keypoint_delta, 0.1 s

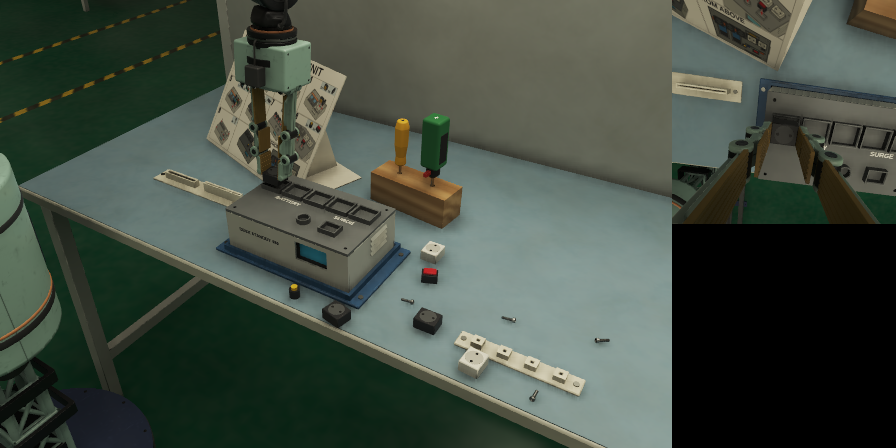R -136 602 1099, -5 99 -9, 83 0 -55, 38. Base. Camera 759, -1 56 83, 100 2 0

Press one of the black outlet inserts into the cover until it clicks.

R502504500508501495492501505 B500500500
